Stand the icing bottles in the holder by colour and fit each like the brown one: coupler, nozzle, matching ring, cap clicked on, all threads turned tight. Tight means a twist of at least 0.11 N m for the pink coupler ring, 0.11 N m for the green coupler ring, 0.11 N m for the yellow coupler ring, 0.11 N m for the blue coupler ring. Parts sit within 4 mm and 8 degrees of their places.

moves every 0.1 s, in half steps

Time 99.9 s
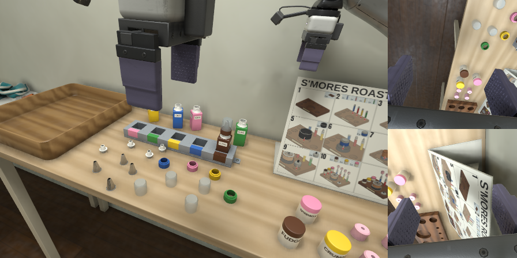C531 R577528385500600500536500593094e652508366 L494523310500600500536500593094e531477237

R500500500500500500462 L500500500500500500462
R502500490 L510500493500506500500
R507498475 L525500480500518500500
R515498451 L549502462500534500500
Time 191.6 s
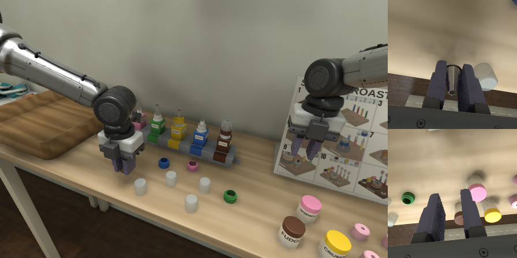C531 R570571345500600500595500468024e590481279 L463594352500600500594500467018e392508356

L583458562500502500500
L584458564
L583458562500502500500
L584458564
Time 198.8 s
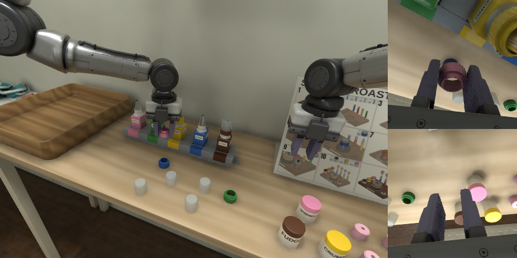C531 R570571345500600500595500468024e590481279 L482583382501600499600499496033e405514365

L417448554501472502500e424474507
L417448554501472502500e425472511
L418450558500472500500e428470512
L422454563500472500500e437470513
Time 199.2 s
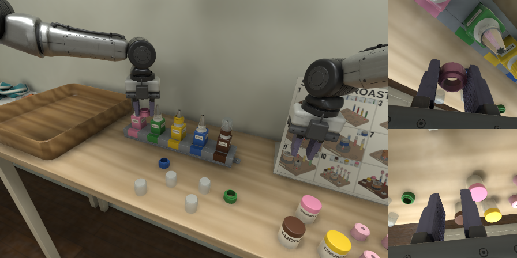C531 R570571345500600500595500468024e590481279 L465573393500600500599500516033e390508367

L438468570500474500500e454478520
L459484576500476500500e478490527
L482500570500480500500e499502528
L497508552501486502500
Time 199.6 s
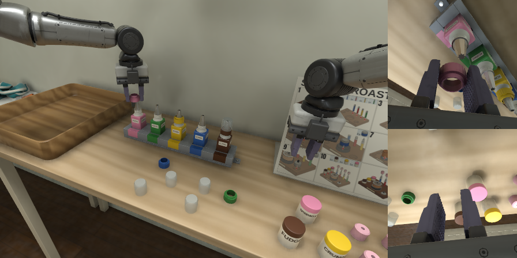C531 R570571345500600500595500468024e590481279 L456568408500600499595500532033e384506372

L505510528503492501500
L504504511502496499500
L501502502
hold
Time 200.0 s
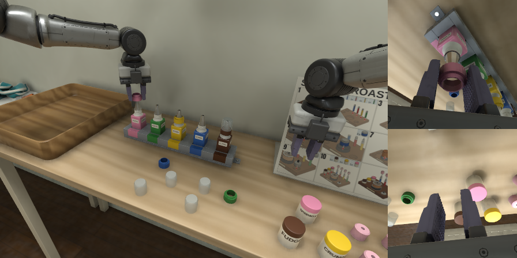C531 R570571345500600500595500468024e590481279 L456570411500600500593500536033e386507373

hold
hold
R481506507500494500522 L500510500493500498500
R458512513500486500500 L499520503488500496500
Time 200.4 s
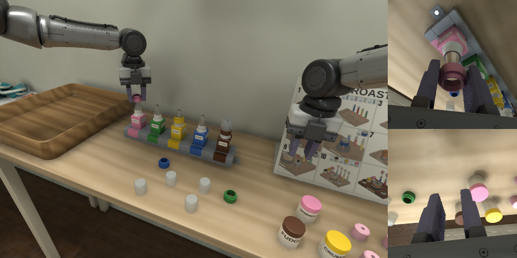C531 R567572346500600500595500470025e589482279 L456571411501600497593500536033e386507373

R429522520500476500500 L498530505483500493500
R410526523500468500500 L499534503478500491500
R397530525500462500500 L500528500480500492500
R391532527500460500500 L501516502485502494500
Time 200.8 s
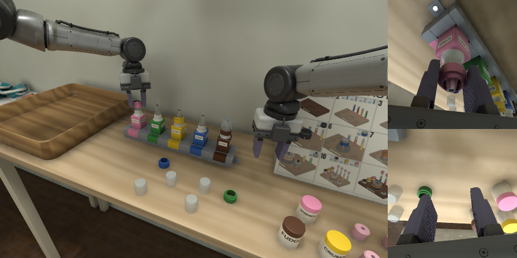C531 R552577350500600500599500489046e581492284 L456577412506599485593500536033e387508376

R388532530500460500500 L500510500490508497500
R388532530500462500500 L499506503490516497500
R390532530500462500500 L500506500490526497500
R389532528500460500500 L500504500489534498500
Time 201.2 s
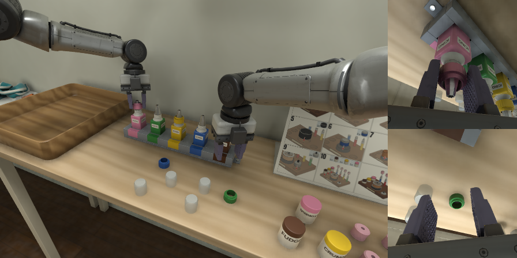C531 R526584357500600500598500521046e568503293 L456579412506597477597500523033e388508380

R390530530500460500500e442544558 L501502497491538499500
R390530530500460500500 L501500497496542499500
R390532530500462500500 L499502496500544500500
R391532527499462503500 L499502496502546499500
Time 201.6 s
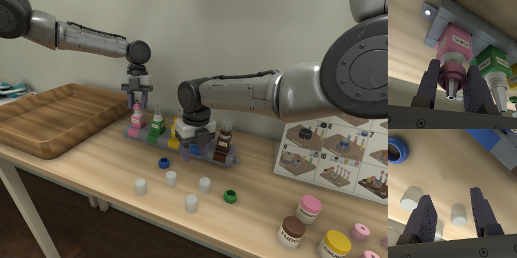C531 R506590362501600500590499544046e555512305 L456579411499596473600500497033e389507386

R397528525499464503500 L499502496512546498500
R411524524500468500500 L501502497525544493500
R432518517500476500500 L499502496533544491500
R455512511500484500500 L499502498532546489500
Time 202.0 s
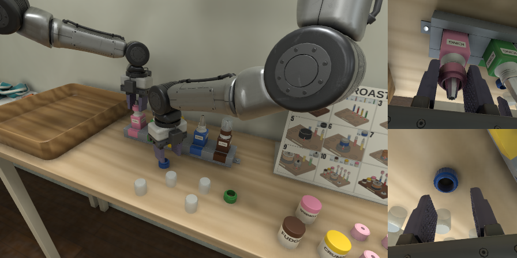C531 R487595367500600500577500564046e542516316 L456579411497600492592500462033e386506388

R480506505 L501504502522550490500
L503506503510558492505
L503504503503582497500
L503502501501606497500e494480568
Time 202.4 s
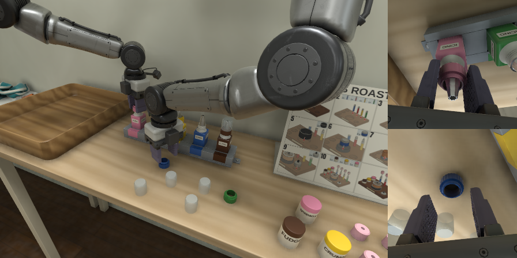C531 R485596368500600500576500565046e540516317 L456580411500600500563500422033e383503393

L500502500499618498500
L500502500500620500500
L499502498500620500500
L500502500500620500500
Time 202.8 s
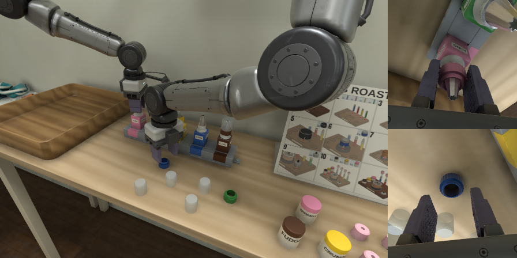C531 R485596368500600500576500565046e540516317 L456580411500600500483500401032e383498407

L500502500500620500500
L500502500500622500500
L500502500500622500500
L500502500500622500500
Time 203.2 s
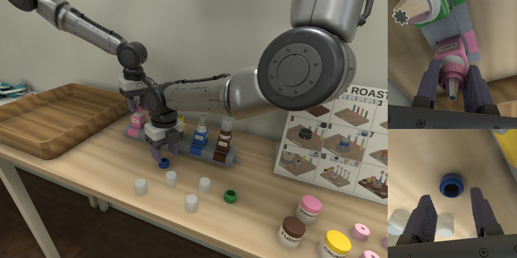C531 R485596367500600500576500565046e540516317 L456580411500600500415500448032e385494418

L500502500500620500500e527476559
L500502500500620500500
L500502500500622500500
L500502500500622500500
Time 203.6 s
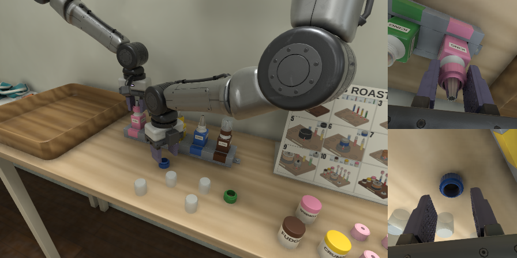C531 R485596367500600500576500565046e540516317 L456580411500600500405500530032e390489430

L500502500500620500500
L500502500500620500500
L502502499500622500500
L500500500500614500500
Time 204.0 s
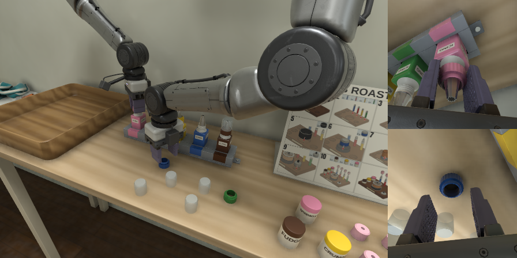C531 R485596368500600500576500565046e540516317 L456580411500600500460500592032e399483440

L500500500500574500500
hold
L500500500500504500500
hold
R498502501
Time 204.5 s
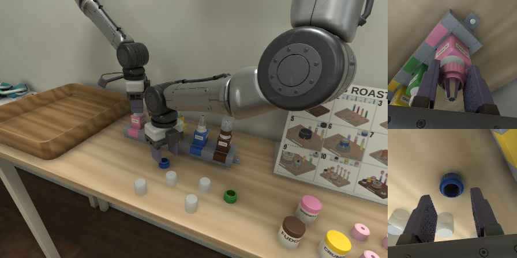C531 R485596367500600500576500565046e540516317 L456580411500600500481500598032e403481444

R495508504
R494516506
R494528506
R499538503
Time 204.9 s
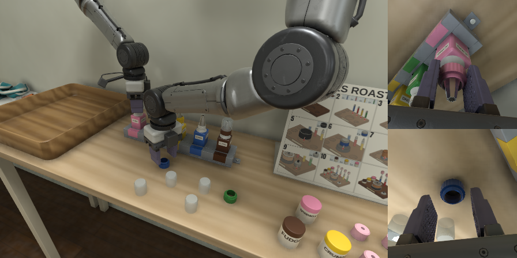C531 R484599368500600500576500565046e539517319 L456580411500600500481500598032e403481444

R501536502
R500526500
R498514501
R502506499500500500483 L500500500500500500510
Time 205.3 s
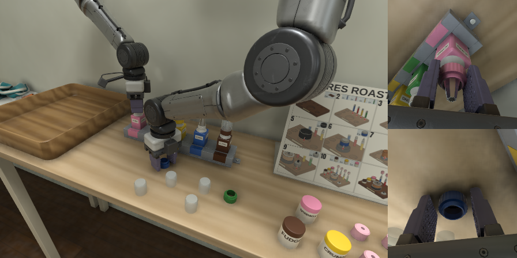C531 R484605368500600500576500565046e537517322 L456580411500600500481500598032e403481444

hold
R500502500
hold
R500500500
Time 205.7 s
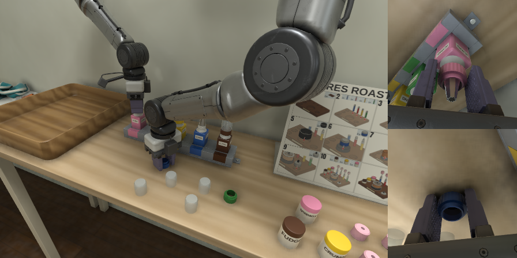C531 R484605369500600500576500565033e537517322 L456580411500600500481500598042e403481444

hold
R502498499500496500500 L502500499500494500500
R500488500500478500500 L502500499500456500500
R503474503500456500500 L500500500500412500500
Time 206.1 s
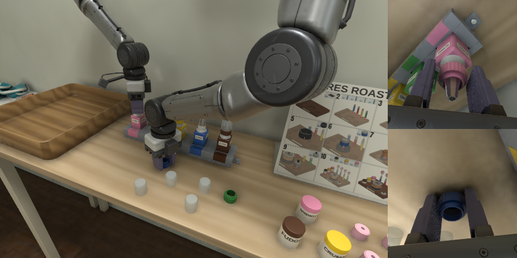C531 R485604369500600500572500570032e538517322 L457580411500600500470500595042e402482443

R513458506500428500500 L497500499500388500500
R522446509500406500500e579502538 L499500498500386500500
R534442513500390500500 L502500499500386500500
R538440517498384501500 L501500502502384499500
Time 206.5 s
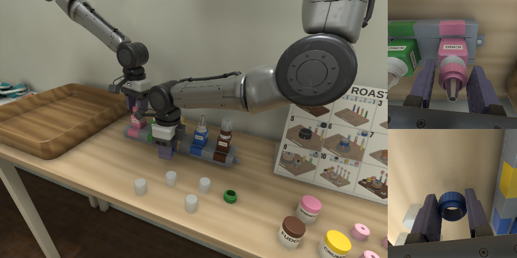C531 R489594370500600501519499598032e552517329 L456580411500600499411500546042e393487433

R539440516498380501500 L498500501502384499500
R540442518498380501500 L497500499500384500500
R541444520500380500500 L500500500500386500500
R541444522500380500500 L503500501500386500500
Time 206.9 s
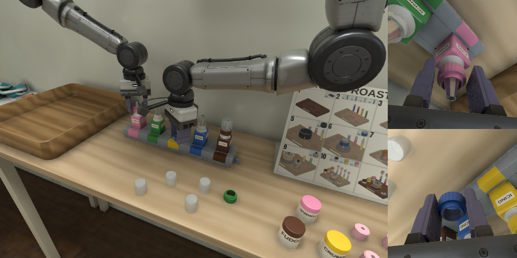C531 R496583373500600500448500585032e569514344 L456580411500600500403500476042e386492422

R542444524500380500500 L500500500500384500500
R545448527499382498500 L500500500500384500500e486520452
R543454534500382500500 L500500500500386500500
R543462540498382501500 L500500500500386500500
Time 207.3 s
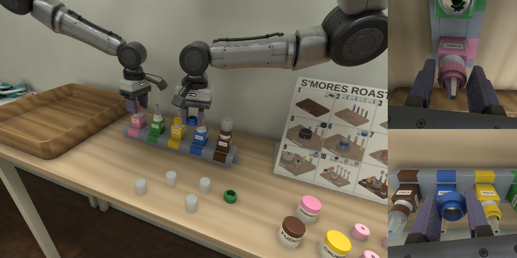C531 R505571379500600501400500507032e583505363 L456580411500600500460500408042e383496412

R537478546498390501500 L499500498500384500500
R529496547500402500500 L500500500500384500500
R519506538500426500500 L500500500500384500500
R511508526500452500500 L500500500500386500500
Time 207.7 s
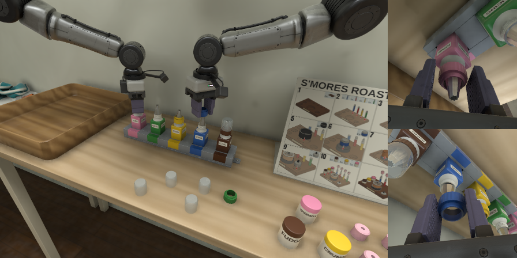C531 R512569388500600500418500443032e588494379 L456580412500600500539500408042e382501399

R505506513500476500500 L501500497500386500500
L500500500501384502500e511520435
L500500500501384502500
L500500500500384500500
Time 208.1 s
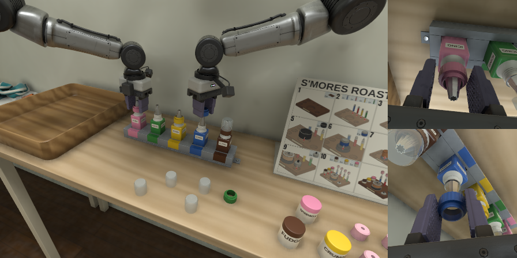C531 R512570390500600500425500434032e588492382 L456580412500600500594500466042e384505386

L501500497500386500500
L500500500500394500500
R500500500 L501500502503430501500
hold
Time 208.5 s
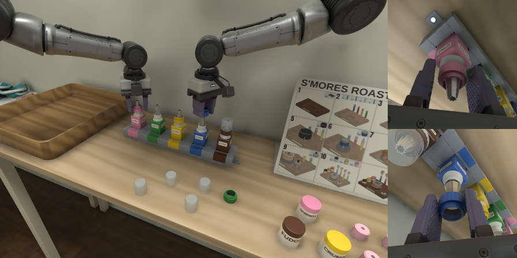C531 R513570390500600500425500434032e588492382 L456580411500600500594500534042e389509371

L500500500500496500500
hold
hold
L500500500500500500487
hold
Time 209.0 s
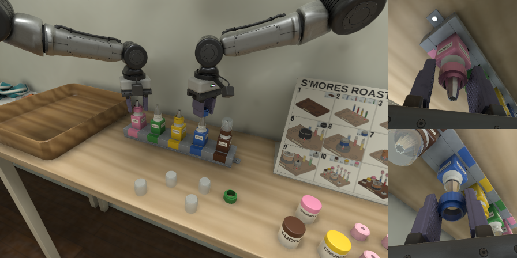C531 R512570390500600500425500434032e588492382 L456580411500600500593500536042e390509371

hold
hold
hold
hold
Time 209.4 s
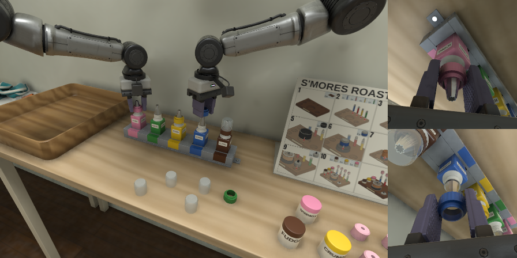C531 R512570390500600500425500434032e588492382 L456580411500600500593500536033e390509371

R500502500 L500500500500508500500e494496513
R500510500503500503500 L500500500500546500500e480490541
R499520498509500507500 L500500500500588500500
R503530497515500512500 L500500500500612500500
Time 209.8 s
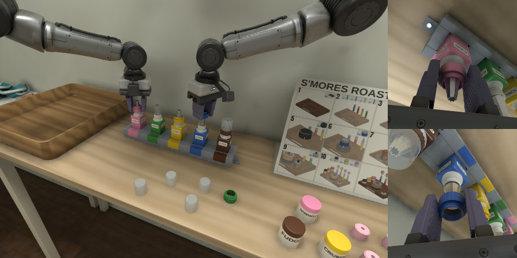C531 R512573390497600504425500434032e588493380 L456580411500600500600500497033e387507378

R503534497519500517500 L500500500500614500500
R501528497516500516500 L500500500500614500500
R501518497512500511500 L500500500500616500500
R500510500508508506500 L500500500499616498500
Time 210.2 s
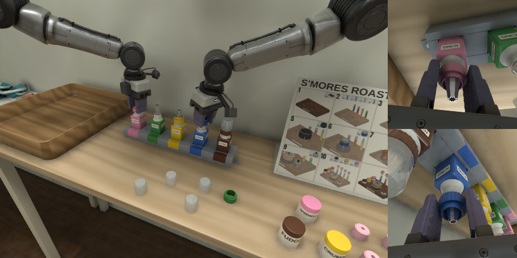C531 R513577389488598513425500434032e591495374 L456580411500600500573501432033e383503393

R500506500508516506500 L500500500500616500500
R499506498509526507500 L500500500500616500500
R500504500511534507500 L500500500498616501500e505478568
R498502501508540504500 L500500500498614501500
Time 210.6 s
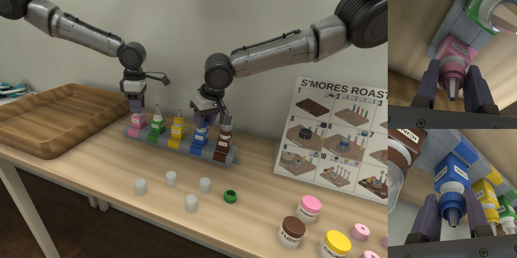C531 R513579389487597522415500448032e591498367 L456580411500600500501500400033e383499406

R497500503503542501500 L500500500500616500500
R499502503500544500500 L499500498500616500500
R499502504497546499500 L500500500500614500500
R499502503487546498500 L500500500498614501500
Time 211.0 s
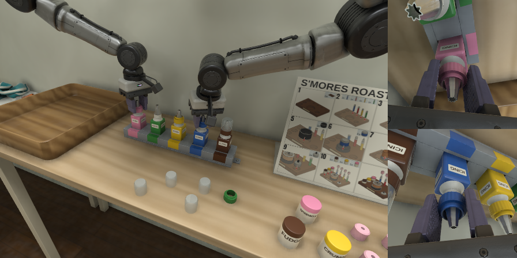C531 R512579390495597525402500481032e588502361 L456580411500600500421501438033e385494417

R499502503475544496500 L500500500498616501500
R499502503467544497500 L500500500500616500500
R500502500466546499500 L500500500500616500500e528476556
R499504498475550502500 L500500500500616500500
